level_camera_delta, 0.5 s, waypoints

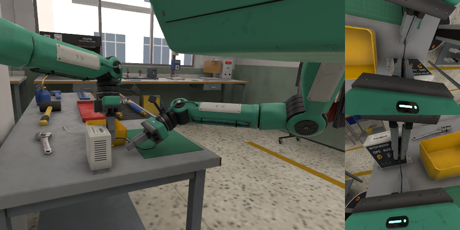R -126 269 675, -79 49 -37, -42 1 91, 1. L -178 234 653, 10 97 -23, 41 -25 -88, 7. Base. Camera 296, 1 23 97, 100 -5 0

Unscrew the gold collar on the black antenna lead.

R500499501500500500499 L500500494576501535511 B500500500
